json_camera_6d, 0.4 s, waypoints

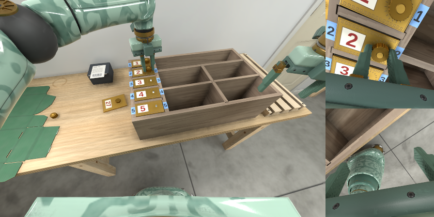R 373 -56 361, -1 58 81, 98 18 -11, 110. L -63 -180 514, 0 59 81, 94 -28 20, 27. Base. Head 0 54. Camera 499, 0 -58 -81
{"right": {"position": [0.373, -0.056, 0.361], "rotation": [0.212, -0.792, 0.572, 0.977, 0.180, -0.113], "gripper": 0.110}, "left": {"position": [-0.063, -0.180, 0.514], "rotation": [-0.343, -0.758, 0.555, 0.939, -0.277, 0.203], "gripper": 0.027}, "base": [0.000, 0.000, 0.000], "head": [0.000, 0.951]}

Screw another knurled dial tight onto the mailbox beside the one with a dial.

{"right": {"position": [0.373, -0.057, 0.361], "rotation": [0.212, -0.792, 0.572, 0.977, 0.180, -0.113], "gripper": 0.110}, "left": {"position": [-0.063, -0.179, 0.514], "rotation": [0.520, -0.692, 0.501, 0.854, 0.419, -0.308], "gripper": 0.000}, "base": [0.000, 0.000, 0.000], "head": [-0.008, 0.952]}
